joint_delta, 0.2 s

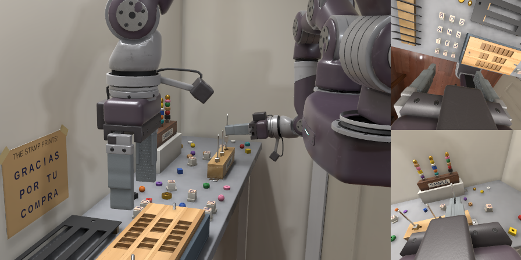R joints 78 65 28 96 -67 -84 -9, 339 -509 105, 97 -16 -16, -17 -99 -1, 2. L joints 16 16 22 111 0 30 -16, 385 281 206, 0 0 -100, 0 -100 0, 94. Torso joints 768. Base. Camera 204 843 424, 17 -96 -23, -98 -18 2

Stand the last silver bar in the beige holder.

R500510500491500500499498 B500500500
